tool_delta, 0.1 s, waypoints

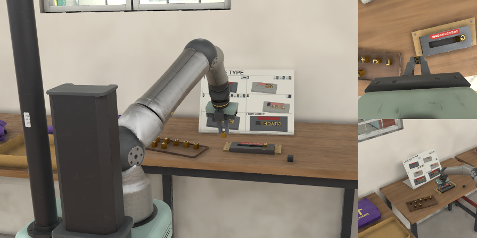R 162 519 1647, 12 94 31, 93 0 -37, 15. Base. Camera 608, -1 27 96, 100 3 0

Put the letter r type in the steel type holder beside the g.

R524568513501501497485 B501500500
